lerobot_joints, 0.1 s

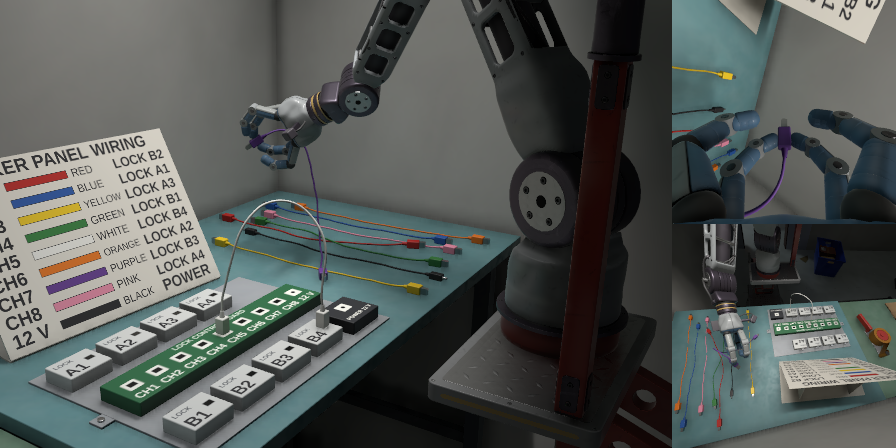R joints 25 28 115 -56 -33 19, 954 -181 215, 87 10 -49, 43 33 84, 47, tips 18 -31 131, 18 32 130, -18 14 145, -18 -13 145. Torso joints 391. Base. Camera 50 986 533, 50 -81 -31, -85 -53 1
{"j1.pos": 24.8, "j2.pos": 28.2, "j3.pos": 115.1, "j4.pos": -56.4, "j5.pos": -33.4, "j6.pos": 18.9, "grip.pos": 37, "thumb_x.pos": 18.4, "thumb_y.pos": -31.2, "thumb_z.pos": 130.9, "index_x.pos": 18.4, "index_y.pos": 31.6, "index_z.pos": 130.2, "middle_x.pos": -18.4, "middle_y.pos": 13.6, "middle_z.pos": 145.2, "ring_x.pos": -18.4, "ring_y.pos": -13.4, "ring_z.pos": 144.9, "t1.pos": 391.4, "forward.pos": 0.0, "left.pos": 0.0, "turn_left.pos": 0.0}

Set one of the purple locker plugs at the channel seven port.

{"j1.pos": 25.2, "j2.pos": 26.5, "j3.pos": 117.6, "j4.pos": -67.1, "j5.pos": -34.3, "j6.pos": 11.7, "grip.pos": 37, "thumb_x.pos": 18.4, "thumb_y.pos": -31.2, "thumb_z.pos": 130.9, "index_x.pos": 18.4, "index_y.pos": 31.7, "index_z.pos": 129.9, "middle_x.pos": -18.4, "middle_y.pos": 0.9, "middle_z.pos": 140.3, "ring_x.pos": -18.4, "ring_y.pos": -0.6, "ring_z.pos": 139.9, "t1.pos": 391.4, "forward.pos": 0.0, "left.pos": -0.2, "turn_left.pos": 0.0}
